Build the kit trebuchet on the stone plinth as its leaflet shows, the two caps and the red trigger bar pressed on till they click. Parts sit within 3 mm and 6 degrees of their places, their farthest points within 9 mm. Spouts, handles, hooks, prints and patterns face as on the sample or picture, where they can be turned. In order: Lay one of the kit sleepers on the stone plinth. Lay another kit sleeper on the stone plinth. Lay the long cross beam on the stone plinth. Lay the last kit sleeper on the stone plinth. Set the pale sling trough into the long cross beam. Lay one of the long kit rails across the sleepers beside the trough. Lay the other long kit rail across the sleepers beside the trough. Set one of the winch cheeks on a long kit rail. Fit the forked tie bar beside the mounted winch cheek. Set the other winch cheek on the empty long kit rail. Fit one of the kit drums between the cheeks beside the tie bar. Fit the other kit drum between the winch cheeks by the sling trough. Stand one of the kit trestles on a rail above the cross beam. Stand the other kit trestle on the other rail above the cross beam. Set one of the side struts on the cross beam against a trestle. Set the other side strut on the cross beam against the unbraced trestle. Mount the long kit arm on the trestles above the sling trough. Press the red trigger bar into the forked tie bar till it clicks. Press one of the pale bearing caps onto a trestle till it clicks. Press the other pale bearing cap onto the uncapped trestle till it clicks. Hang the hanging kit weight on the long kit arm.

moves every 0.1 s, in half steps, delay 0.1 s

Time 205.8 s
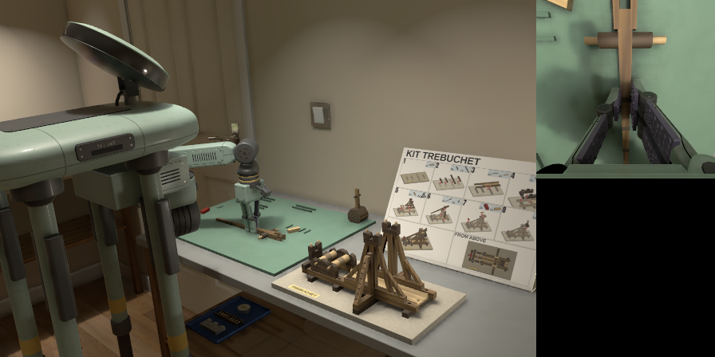C516 R475646646499600500429499430012e385592650

R500476500
R500462500
R502454501
R502454501
R500470500
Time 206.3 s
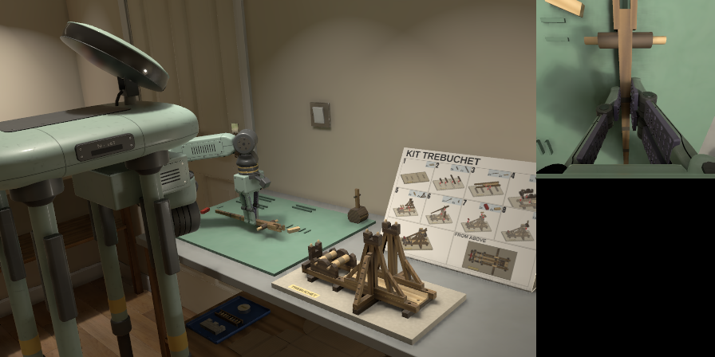C516 R475638646500600500429500430012e385588649

hold
R500498500
hold
hold
R512494481499500497500
R530486455497500496500
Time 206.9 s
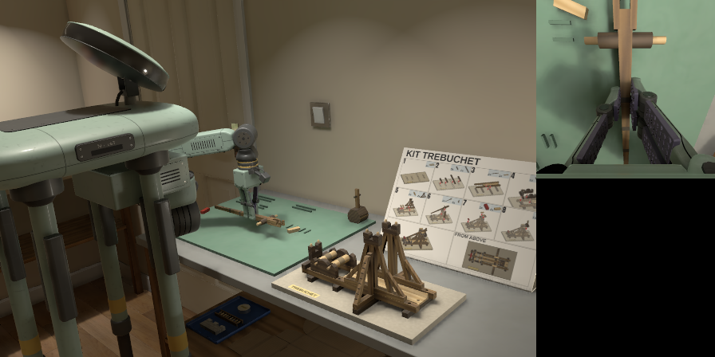C516 R476635645500600499429500430012e386586649

R548474423494502495500
R562466401491502491500
R570462390489500490500
R571462388489500490500
R571462386489500490500
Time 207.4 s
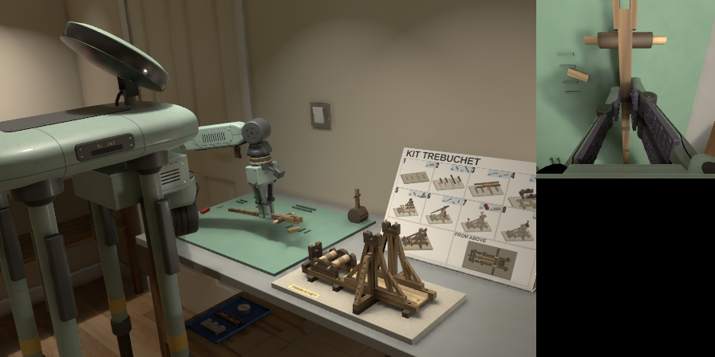C516 R491626620507600493428500430012e403578654

R571462386489500490500
R572462384489500490500e613488512
R571462386489500490500e615492507
R572460384488500489500e627502502
R573460387489500490500e630502492
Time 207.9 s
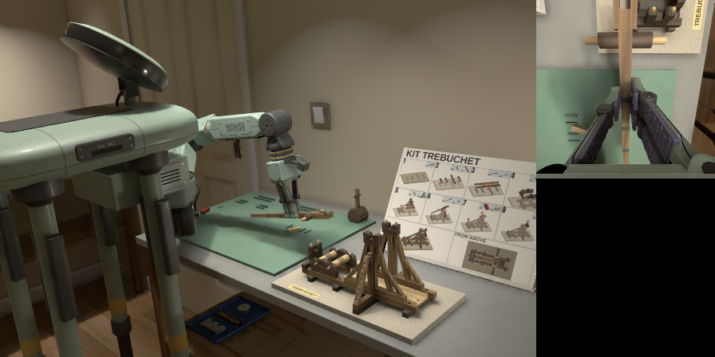C516 R510616590515598485428500430012e433572656

R573462387489500490500e634508483
R574462385490500488500e628500469
R573460382488500487500e626504459
R572462384490500488500e618500448
R569474391489500490500e611512444
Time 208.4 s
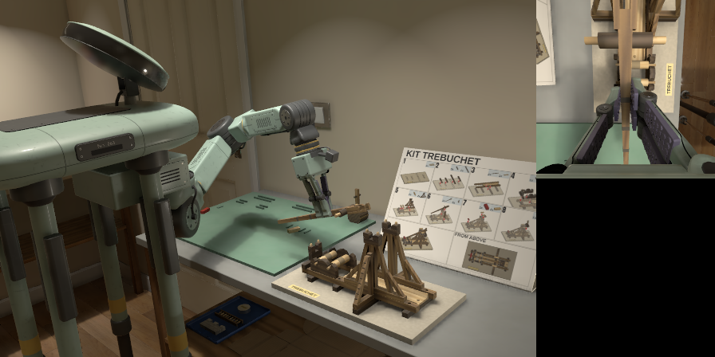C516 R528607562522595477428500430012e461573649

R565488399489500490500e593510444
R553506417491500491500e566504455
R539520441495500493500e540502469
R523520469e522504484
Re505504498
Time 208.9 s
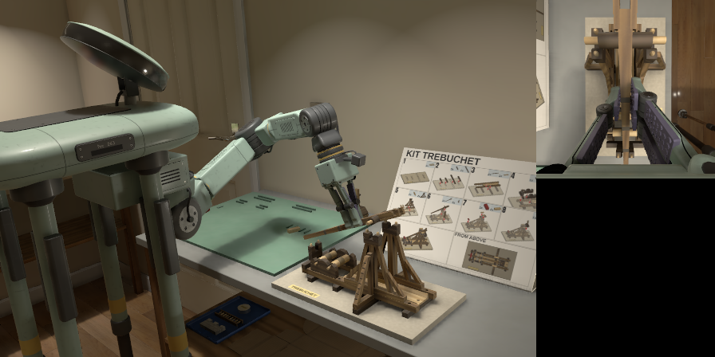C516 R541607541528592471428500431012e483573636

hold
hold
hold
R502502501
R502506501
R502508501501502498500
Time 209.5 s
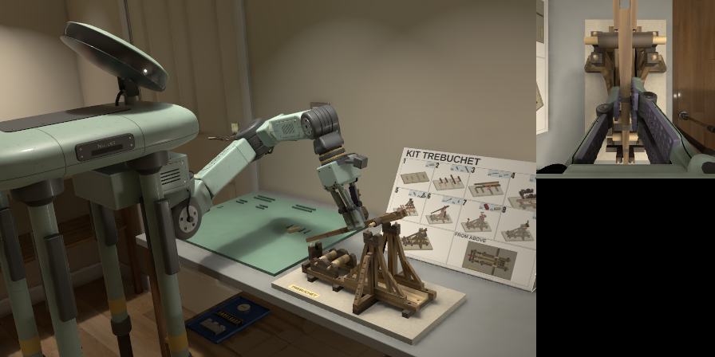C516 R542608541528592471428500430012e484574636

R502510501
R499510502500500500500
R499510502
R500510500
R500510500
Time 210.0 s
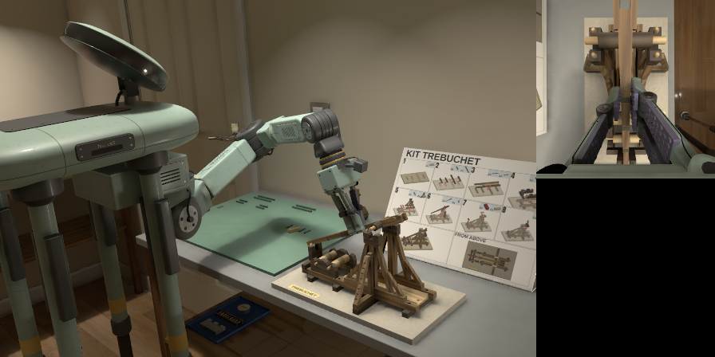C516 R542610541528591471428501431012e484575636

R500510500
R500510500
R500510500
R500510500
R500510500
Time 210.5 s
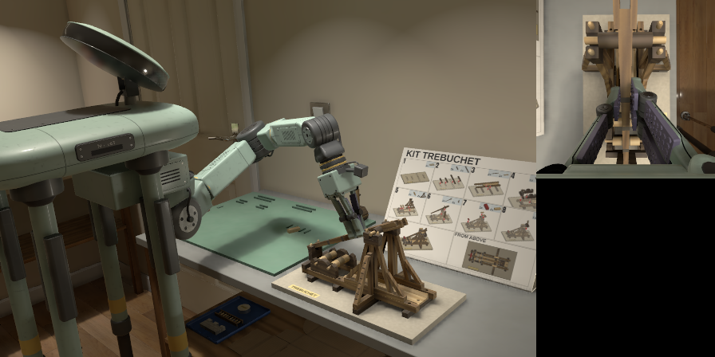C516 R542613541528591471428501431012e484576637

R500510500
hold
R500500500
hold
hold
R500498500500500500510
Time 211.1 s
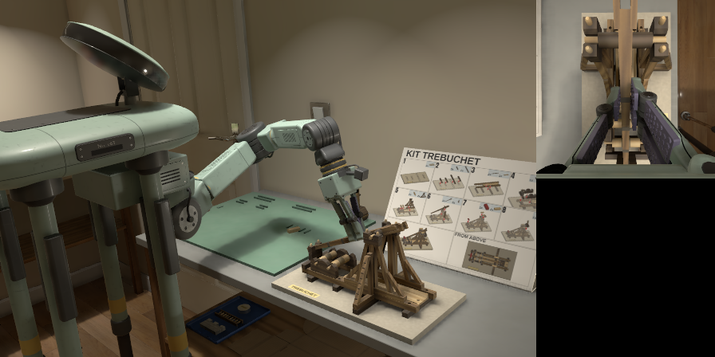C516 R542614541528592471428501431012e484576637

R500498500500500500507
R500500500
hold
R500500500
R500494500
R497484505500498500500
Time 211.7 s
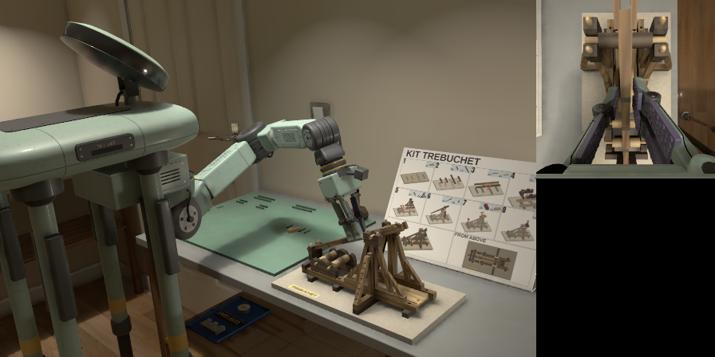C516 R542614541528592471428501431019e484576637

R486466520502494501500
R472458542502486501509
R452470572503476504500
R436492595504470506500
R429510603505466507500e404504557
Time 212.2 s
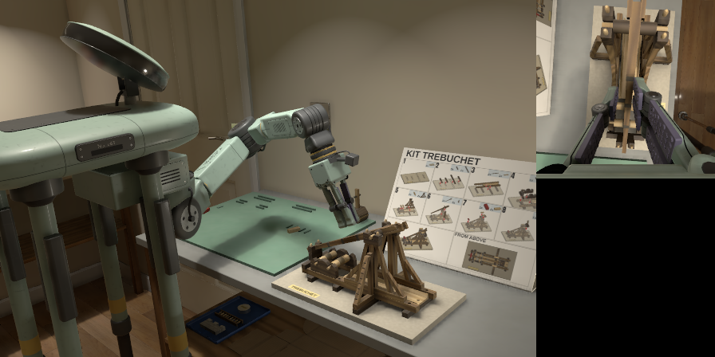C516 R536607550530592475435501424023e475572642

R429520605505464507500e399514554
R428522607504464509500
R427522609504464509500
R427522609503464508500
R427522604502466510500
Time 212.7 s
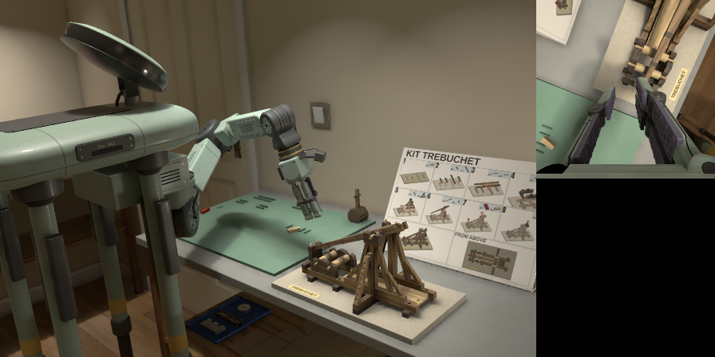C516 R517611577531595488462501407028e447576655

R427522609502464510500
R428522607502464510500
R426520606502464510500e383542501
R425522608502464510500
R428522607502466510500
